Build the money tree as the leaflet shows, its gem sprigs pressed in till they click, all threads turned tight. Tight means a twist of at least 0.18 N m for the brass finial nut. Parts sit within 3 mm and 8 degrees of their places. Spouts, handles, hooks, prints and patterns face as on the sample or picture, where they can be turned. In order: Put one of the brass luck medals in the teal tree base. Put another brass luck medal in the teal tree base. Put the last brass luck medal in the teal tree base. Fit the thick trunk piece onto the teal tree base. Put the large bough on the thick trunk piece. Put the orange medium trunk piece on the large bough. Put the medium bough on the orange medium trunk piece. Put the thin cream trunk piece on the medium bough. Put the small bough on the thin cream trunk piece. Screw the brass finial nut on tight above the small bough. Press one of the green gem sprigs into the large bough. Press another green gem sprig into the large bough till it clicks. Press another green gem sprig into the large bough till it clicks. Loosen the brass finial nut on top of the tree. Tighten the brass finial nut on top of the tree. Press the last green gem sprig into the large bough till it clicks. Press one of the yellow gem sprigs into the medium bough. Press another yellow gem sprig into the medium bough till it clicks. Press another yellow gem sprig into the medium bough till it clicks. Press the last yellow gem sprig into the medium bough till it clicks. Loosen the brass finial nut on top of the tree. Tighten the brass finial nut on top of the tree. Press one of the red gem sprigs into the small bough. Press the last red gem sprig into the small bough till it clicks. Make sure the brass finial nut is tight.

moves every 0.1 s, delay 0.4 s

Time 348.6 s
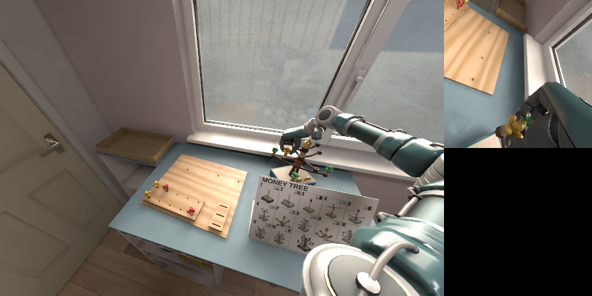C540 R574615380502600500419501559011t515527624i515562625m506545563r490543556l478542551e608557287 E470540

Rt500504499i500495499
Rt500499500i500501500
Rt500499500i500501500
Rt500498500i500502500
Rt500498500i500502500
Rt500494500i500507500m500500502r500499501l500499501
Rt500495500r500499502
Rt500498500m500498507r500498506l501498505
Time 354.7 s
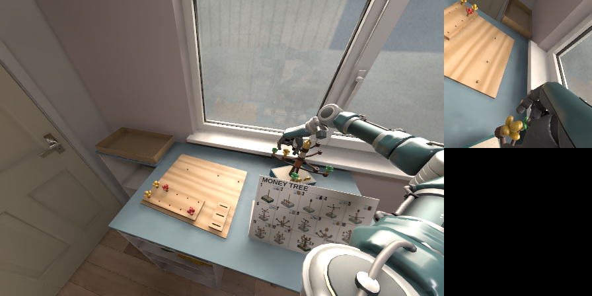C540 R574614379500600500415500552031t515515624i515579625m507544574r490541565l479539559e607557289 E470540

R449501496501499500500
R447508496501499500500
R447510495
R447511495501499501500
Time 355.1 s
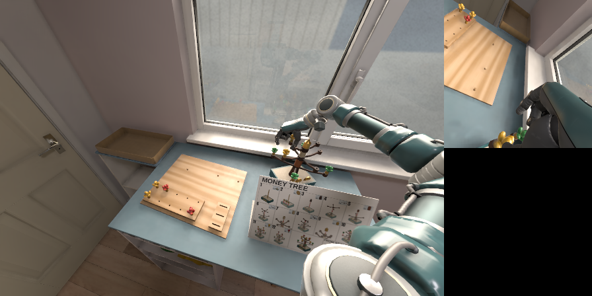C540 R567605379500600500415500552030t515516625i515577625m507544574r490540566l478539560e607557289 E470540

R447512494501498501500
R448512494
R448512495500499500500
R448513495501499500500
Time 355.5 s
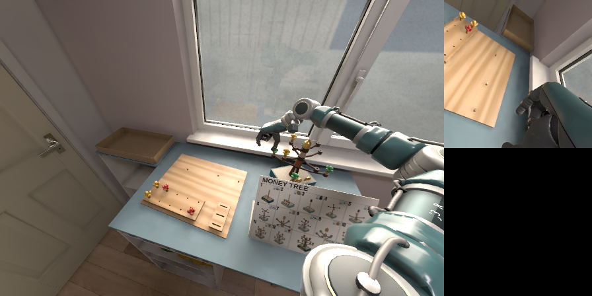C540 R545607378500600501414500551030t515516625i515577625m507544574r490540566l478539560e604559294 E470540

R448514495501498500500e478509523
R448514495e476508523
R448513495501499500500
R449514494501499500500
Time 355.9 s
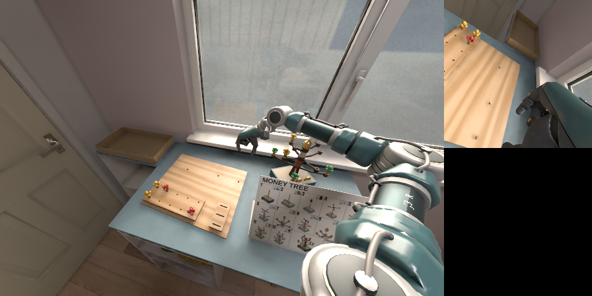C540 R525612376499600501413499550030t515516625i515577625m507544574r490540566l478539560e598563303 E470540

R449514495501499501500
R449514495501499501500
R449514495501498500500
R448514495e462510518
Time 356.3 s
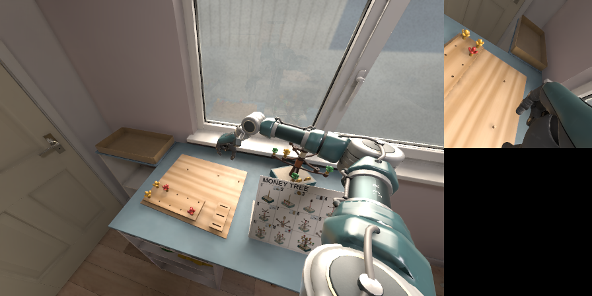C540 R500619375500600502412499548030t515516625i515577625m507544574r490540566l478539560e587567314 E470540

R448514495501499500500e460509516
R449514495e460510513
R450516494501499500500
R450516495
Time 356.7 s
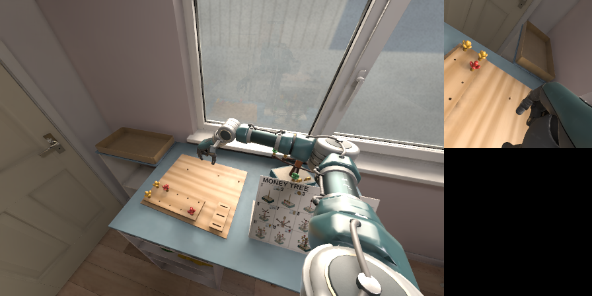C540 R478625373499600502411498546030t515516625i515577625m507544574r490540566l478539560e572573323 E470540

R450516495501499501500
R450516495501498501500
R450517495
R450518494502499500500e449508497
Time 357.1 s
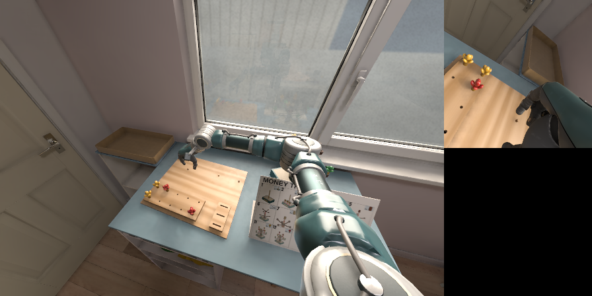C540 R456632372499600503410498544030t515516625i515577625m507544574r490540566l478539560e554577329 E470540

R452519494502499500500
R456520496
R461522496
R473521496501499500500
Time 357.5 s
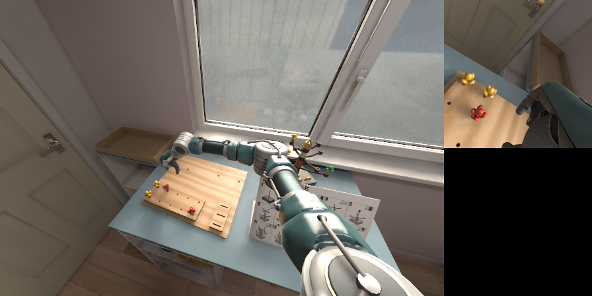C540 R434639371499600503409498542030t515516625i515577625m507544574r490540566l478539560e534583330 E470540

R485519497
R495511499
hold
hold
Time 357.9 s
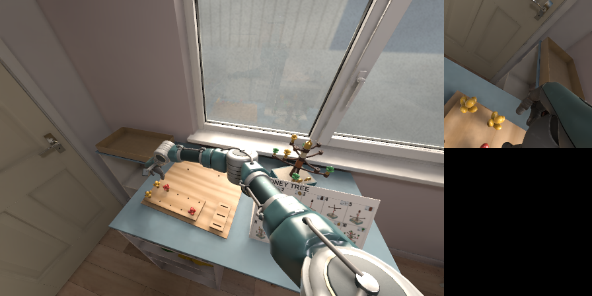C540 R415649370499600504409497542030t515516625i515577625m507544574r490540566l478539560e513587326 E470540

hold
hold
hold
R500507498t500505500i500495500
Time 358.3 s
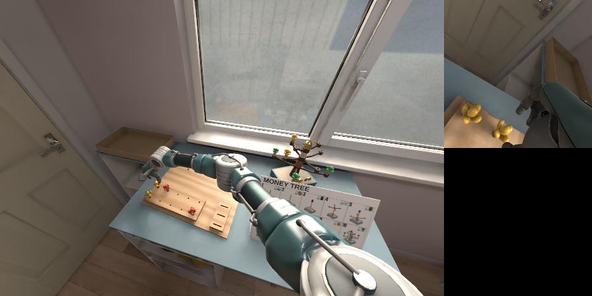C540 R411654370499600505409497541030t515516625i515577625m507544574r490540566l478539560e507590323 E470540

R500514498
R500518497t500505500i500495500
R500517498t500505500i500495500
R501514498t500505500
R500508497t500505500i500496500
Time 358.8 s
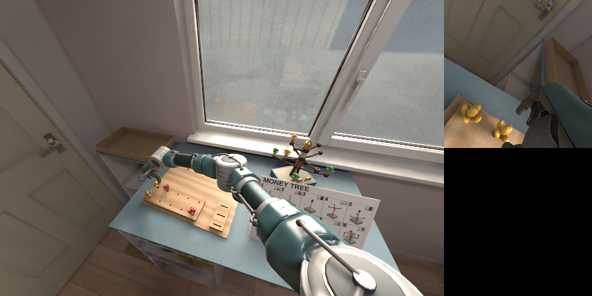C540 R411655370499600505409497541029t515516625i515576625m507544574r490540566l478539560e507590323 E470540

R500504497t500505500i500495500
R500502498t500505500
Rt499505500i500495500
Rt499502499i500498499
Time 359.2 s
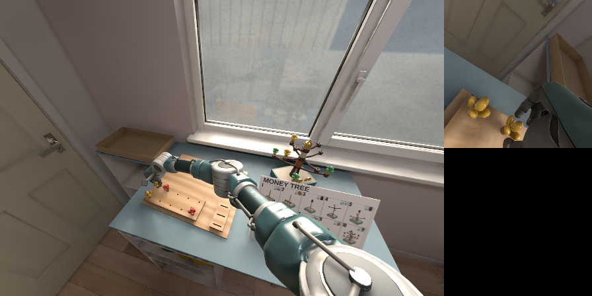C540 R411662369499600504409497541020t515522625i515571625m507544574r490540566l478539560e504594321 E470540

Rt500506498i501494498m500500498r500500498l501500499
Rt501507498i501493498m500500497r500500497l501500497
Rt501508498i501493499
Rt501508498m500500497r500500497l501500497
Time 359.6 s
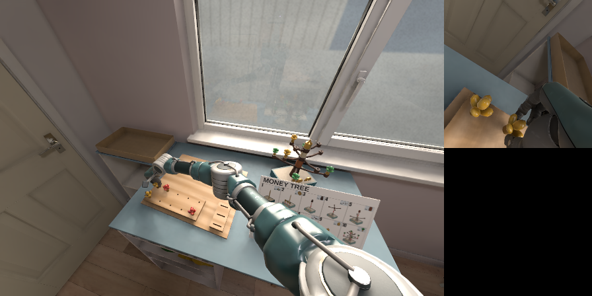C540 R411664369499600505409497541012t515528625i515566626m507544574r490540566l478539560e504594320 E470540

R501499498i501492498m500500497r500500497l501500497
R501499497t501509498i501491498m500500497
Rm500500497r500500497l500500498
Rm500500497l500500498
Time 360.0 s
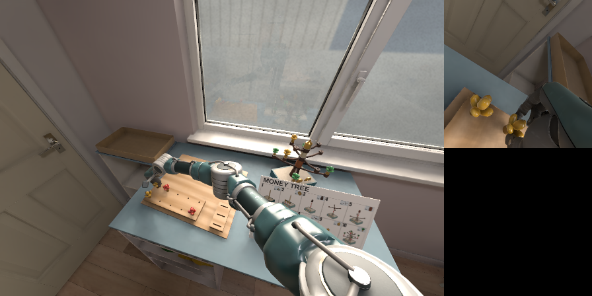C540 R411664369499600505409497541011t515529624i515565625m507544571r490540563l479539557e504594320 E470540

hold
Rm500500497r500501498l500501498
R501494498t502510498i502489497m500500497
R501486498
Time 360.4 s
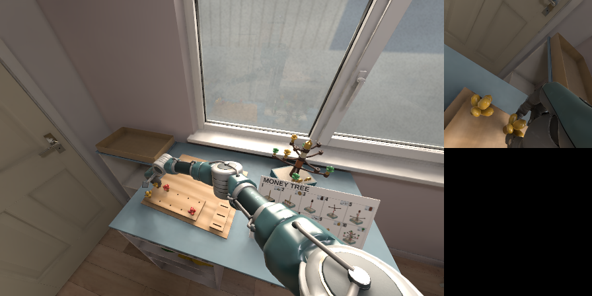C540 R411664369499600505409497541010t515529624i515565625m507544568r490540560l479539554e504595320 E470540

R505479498500502500500m500501498r499501499l500501499e510488510
R512475498500504500500t500510497
R522475498500506500500t500511497i501488497l500501499
R529479497500507500500t501513496i502487496r500501499l500501499
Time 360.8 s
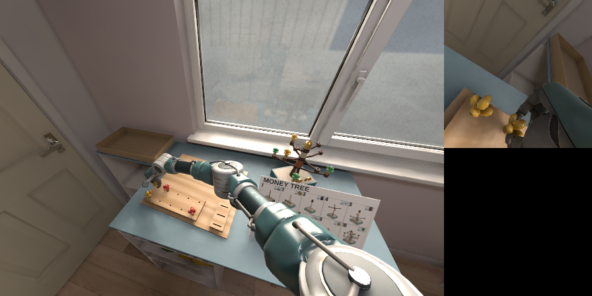C540 R411663369499600505409497541010t516529624i515565625m507544564r490541558l479540552e505594320 E470540

R535482496499508500500t501515495i502485495
R540483496499509500500t502516495i503483495r500501499
R544483497500510500500r500501499
R547483496500511500500i503484495
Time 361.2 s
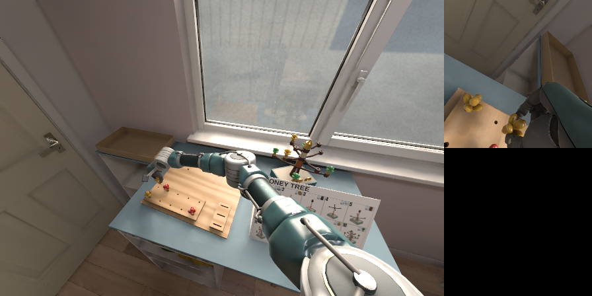C540 R418653369499600505412497547010t516530624i515565625m507545563r490541557l478541551e514589326 E470540

R549483496499512500500t501516495
R550484496499512500500e544489498
R550484496499513500500
R550484497500513499500
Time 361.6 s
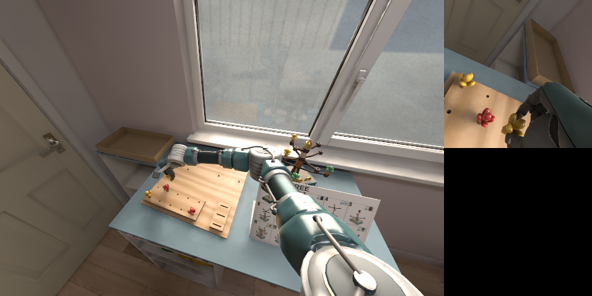C540 R436645368499600505419496559010t516530624i516564625m507545562r490542556l478542551e533586329 E470540

R550486496500513499500
R550486496499513500500
R551486497499514500500
R551486497499514499500
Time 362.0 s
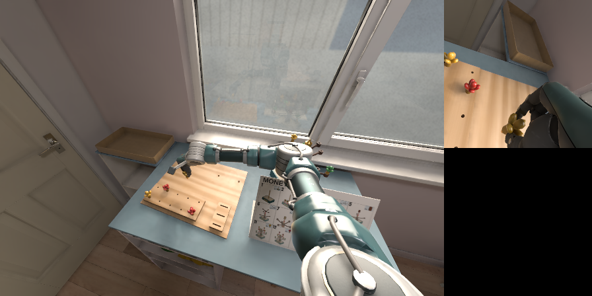C540 R458638367499600504432496574010t516530624i516564625m507545562r490543556l478542550e554582328 E470540

R551486496500514499500e536484482
R550486497500514500500e535482480
R550486497499514500500
R551486496499514499500
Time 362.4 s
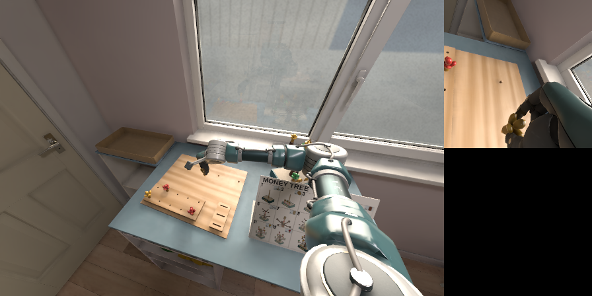C540 R481633366500600504449497586010t516530624i516564625m507545562r490543556l478542550e571578322 E470540

R551486496500514499500
R551486497500514500500
R551486497499515500500
R551486496499515499500
